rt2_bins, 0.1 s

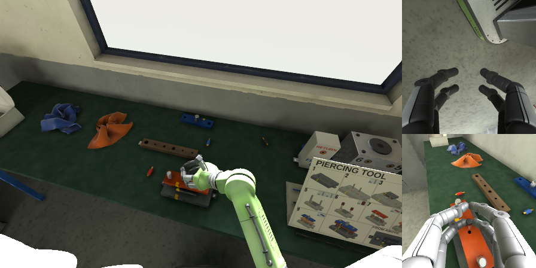R 457 55 1010, 50 65 -57, 80 -61 0, 0, tips 18 -7 146, 18 6 146, -18 12 147, -18 -13 147. L -23 365 574, -31 -1 -95, -60 -78 20, 39, tips 18 28 147, 18 -28 146, -18 -28 146, -18 28 147. Base. Head 0 50. Camera 108 1 1645, 64 0 -77, 0 -100 0

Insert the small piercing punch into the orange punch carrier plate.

0 127 126 125 131 132 128 255 128 128 128 128 128 128 128 128 128 128 128 128 128 128 128 128 128 128 174 128 128 128 128 128 128 128 128 128 128 128 128 128 128 128 128 128
